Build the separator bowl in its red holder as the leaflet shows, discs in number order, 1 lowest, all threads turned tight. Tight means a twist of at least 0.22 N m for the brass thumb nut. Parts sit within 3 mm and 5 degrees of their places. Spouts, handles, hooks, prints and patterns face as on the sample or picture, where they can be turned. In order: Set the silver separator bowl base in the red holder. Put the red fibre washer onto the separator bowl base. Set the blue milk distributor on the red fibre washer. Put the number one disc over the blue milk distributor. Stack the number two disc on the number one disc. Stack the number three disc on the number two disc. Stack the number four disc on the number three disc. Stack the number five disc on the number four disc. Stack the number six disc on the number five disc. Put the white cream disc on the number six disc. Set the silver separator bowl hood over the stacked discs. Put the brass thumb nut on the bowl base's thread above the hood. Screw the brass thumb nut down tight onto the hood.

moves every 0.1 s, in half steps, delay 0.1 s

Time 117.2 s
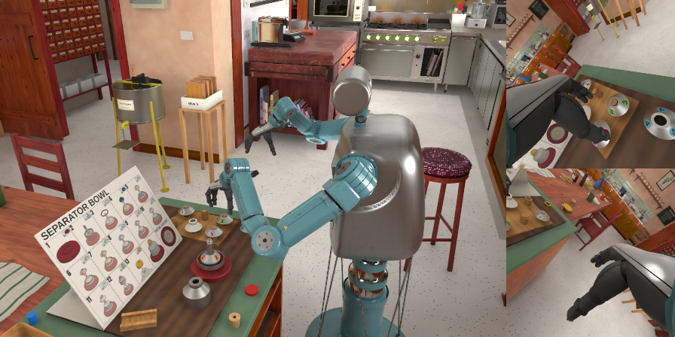C525 R508670647500600500405500530096t515488623i521606624m504606625e574662683 L470692575500600499570499429073t515497625i521409626m504409626e510678499

L504532531502504501500
L503522513
hold
hold
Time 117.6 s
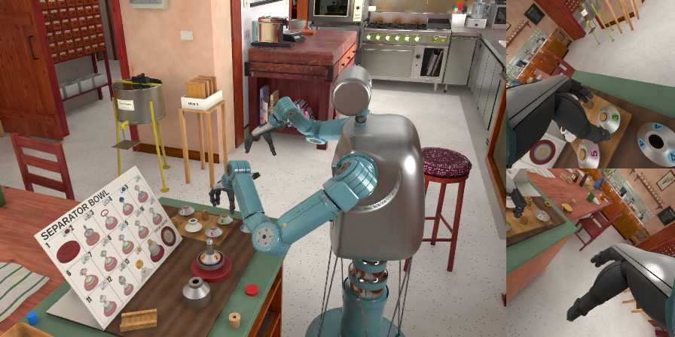C525 R508670647500600500405500530096t515488623i521606624m504606625e574663683 L471698584500600500567500426073t515497625i521409626m504409626e511680504

hold
hold
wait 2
L500520500
L500540500
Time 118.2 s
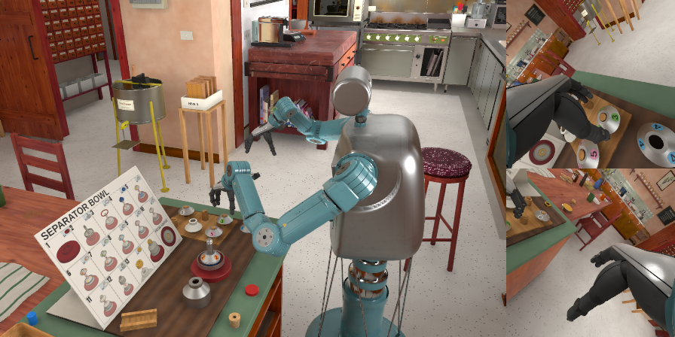C525 R508670647500600500405500530096t515488623i521606624m504606625e574663683 L471699584500600500567501426073t515497625i521409626m504409626e511680504

L501548498
L501544498
L500536500
L500526500
